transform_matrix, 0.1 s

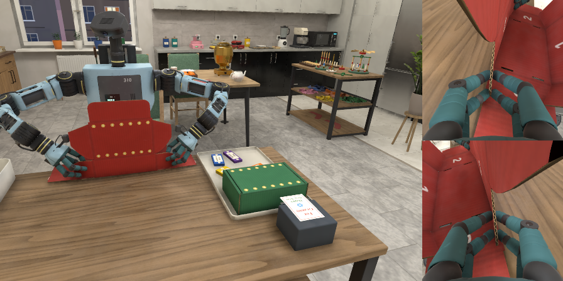R 512 -158 841, 13 73 -67, 96 -26 -10, 0, tips 18 -5 129, 19 8 129, -19 11 128, -19 -2 129. L 509 171 841, 13 -73 -67, -96 -26 10, 0, tips 18 5 130, 19 -8 130, -19 -11 129, -19 3 129. Base. Camera 1531 31 1371, -88 27 -40, 28 96 2
right matrix: 0.244 0.961 0.128 0.512 0.632 -0.258 0.731 -0.158 0.735 -0.097 -0.671 0.841; gripper: 0.000; thumb: 0.018 -0.005 0.129; index: 0.019 0.008 0.129; middle: -0.019 0.011 0.128; ring: -0.019 -0.002 0.129
left matrix: 0.247 -0.960 0.129 0.509 -0.628 -0.260 -0.734 0.171 0.738 0.100 -0.667 0.841; gripper: 0.000; thumb: 0.018 0.005 0.130; index: 0.019 -0.008 0.130; middle: -0.019 -0.011 0.129; ring: -0.019 0.003 0.129
base: 0.000 0.000 0.000

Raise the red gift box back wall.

right matrix: 0.433 0.853 0.292 0.499 0.539 -0.505 0.674 -0.150 0.723 -0.134 -0.678 0.841; thumb: 0.018 0.006 0.125; index: 0.019 -0.014 0.116; middle: -0.018 -0.004 0.121; ring: -0.019 0.015 0.117
left matrix: 0.433 -0.852 0.294 0.492 -0.539 -0.507 -0.673 0.162 0.722 0.133 -0.679 0.842; thumb: 0.018 -0.005 0.125; index: 0.019 0.015 0.117; middle: -0.019 0.007 0.119; ring: -0.019 -0.017 0.115
